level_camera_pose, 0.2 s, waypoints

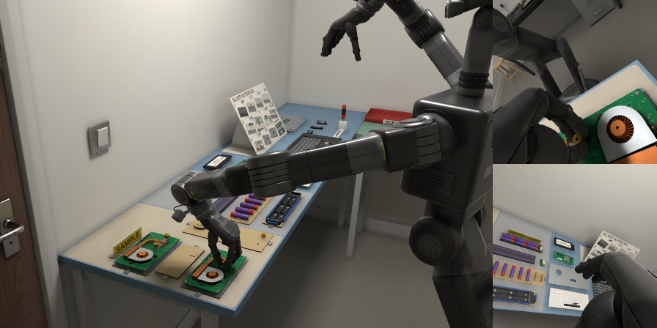R 285 174 1334, 0 100 0, -70 0 71, 96, tips 15 -12 123, 21 106 124, 4 106 125, -13 107 122, -28 104 102. L -44 689 1014, 1 100 1, -95 1 30, 5, tips 15 -36 124, 25 -55 125, 6 -57 125, -10 -43 56, -22 -42 51. Base. Camera 725, 1 37 93, 100 -3 0
R571544583500600500430500571096t500500500i500500500m500500500r500500500l500500500 L489672503501600501405501530005t500500500i500500500m500500500r500500500l500500500 B500500500

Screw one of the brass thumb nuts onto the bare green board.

R571543583 L489672504501600500427500568000t499490497i498507497m500505498
